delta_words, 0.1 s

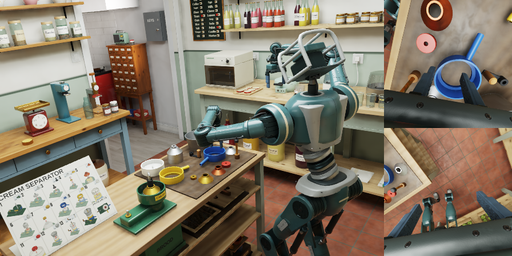R 454 472 1895, 0 100 0, 87 0 49, 110. L 68 755 1717, 1 100 1, -88 0 48, 50. Base. Camera 870, -3 35 94, 100 10 0

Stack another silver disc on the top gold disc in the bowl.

R right 0 L right 33 down 11 away 42 tipaway 0 B500500500
